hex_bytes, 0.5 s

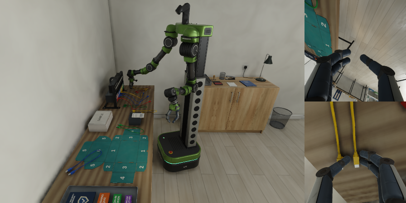R -296 908 2164, -8 100 -1, -22 -3 -97, 22, tips 0 -20 146, 12 19 147, -12 19 147. L 152 785 1152, -24 88 -41, 93 33 17, 22, tips 0 20 146, 12 -19 147, -12 -19 147. Base. Camera 1706, 0 46 89, 100 1 0

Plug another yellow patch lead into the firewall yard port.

80D82F7FA7E780C803D17800800800800800800800800800800800800800800800D3A800800800800800800800800800800800800
